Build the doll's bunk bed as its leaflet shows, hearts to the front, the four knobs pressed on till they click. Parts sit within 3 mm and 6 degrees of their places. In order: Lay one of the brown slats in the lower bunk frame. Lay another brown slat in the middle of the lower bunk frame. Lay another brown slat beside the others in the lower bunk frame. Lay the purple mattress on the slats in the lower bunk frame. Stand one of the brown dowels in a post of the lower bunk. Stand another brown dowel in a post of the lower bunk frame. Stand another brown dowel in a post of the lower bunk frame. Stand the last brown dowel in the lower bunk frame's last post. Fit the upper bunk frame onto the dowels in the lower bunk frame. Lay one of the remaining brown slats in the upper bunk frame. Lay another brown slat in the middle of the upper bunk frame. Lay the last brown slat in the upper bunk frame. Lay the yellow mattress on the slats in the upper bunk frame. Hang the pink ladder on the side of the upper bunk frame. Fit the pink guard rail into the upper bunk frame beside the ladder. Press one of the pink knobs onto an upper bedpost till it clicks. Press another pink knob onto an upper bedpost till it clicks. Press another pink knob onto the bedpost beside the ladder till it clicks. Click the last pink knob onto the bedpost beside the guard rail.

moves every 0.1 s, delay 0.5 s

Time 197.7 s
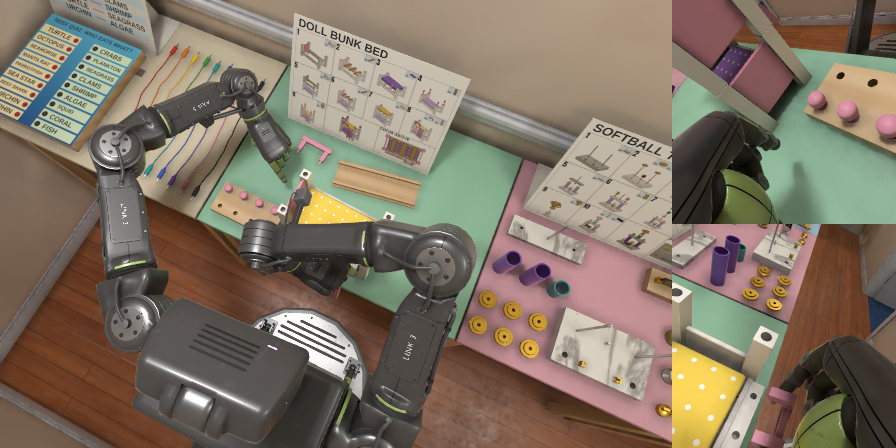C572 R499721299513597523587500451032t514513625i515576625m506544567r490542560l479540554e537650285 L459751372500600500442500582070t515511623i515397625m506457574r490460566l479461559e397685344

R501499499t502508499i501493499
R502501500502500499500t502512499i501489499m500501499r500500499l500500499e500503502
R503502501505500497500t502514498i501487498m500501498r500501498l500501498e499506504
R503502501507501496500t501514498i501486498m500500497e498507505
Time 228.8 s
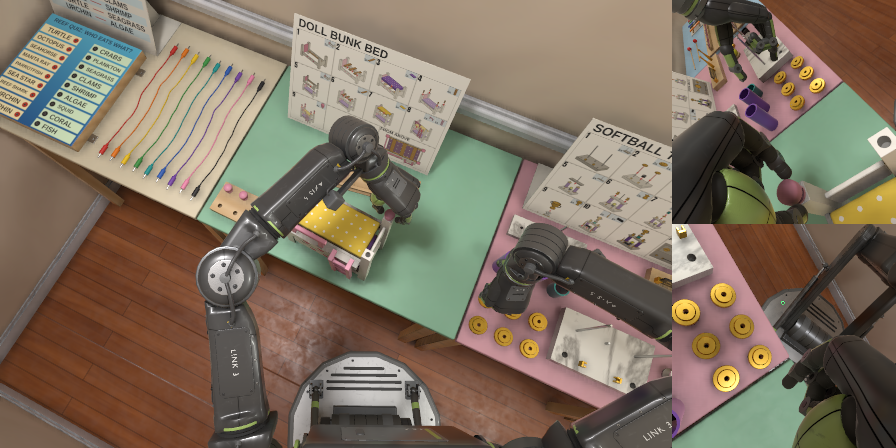C572 R582721289501591542499542409041t515509624i515585626m506544574r490540566l479539560e636659247 L527708322497600502413497549017t515475624i516430625m507456566r490459559l479460553e458669283

Lr500500502
L499498499l500500502
L498490499
L497482499500499500500
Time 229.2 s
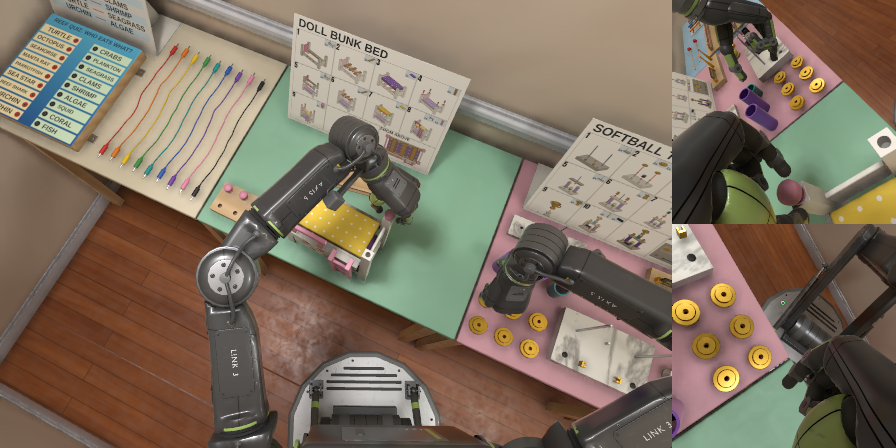C572 R582721289501591542499542409041t515509624i515585626m506544574r490540566l479539560e636659247 L527708322497600502413497549017t515476624i516430625m507457573r490460564l479461557e457669283

L491478501500497500500
L482478504500494499500
L468484509500491499500
L457490513500489500500t500502500i500498500
L451496516500487500500
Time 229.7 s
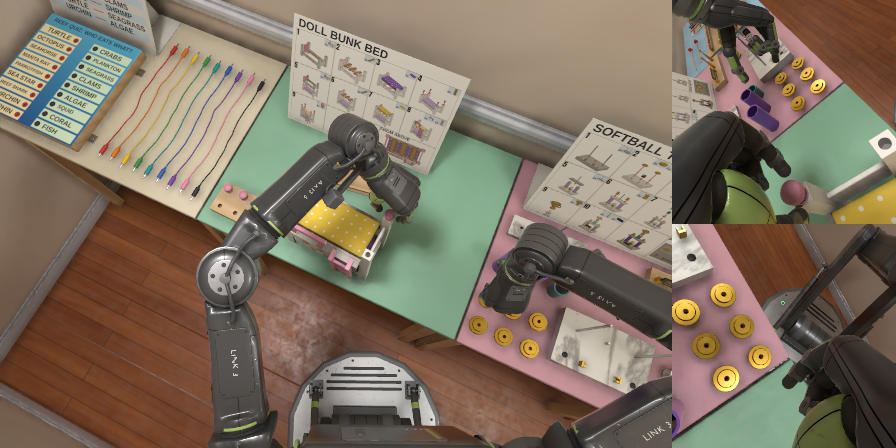C572 R582721289501591542499542409041t515509624i515585626m506544574r490540566l479539560e636659247 L526704322497600502413496548017t515476624i516431625m507457574r490460566l479461559e458667283

L450501516500486499500
L449504516500485499500i499499500
L449506516500484500500
L449507516500483500500
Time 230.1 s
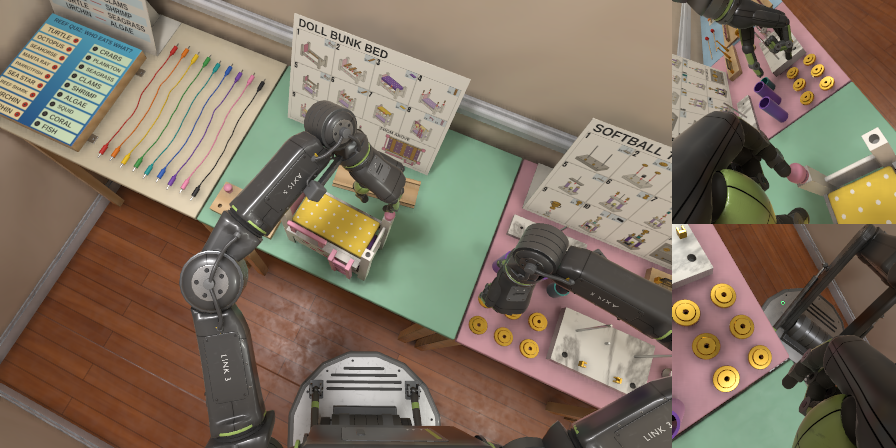C572 R582721289501591542499542409041t515509624i515585626m506544574r490540566l479539560e636659247 L514698327498600502407497537018t515476624i516430625m507457574r490460566l479461559e450665280

L449509516501483500500
L450513516501483500500
L452517515500483500500
L455522514500483500500
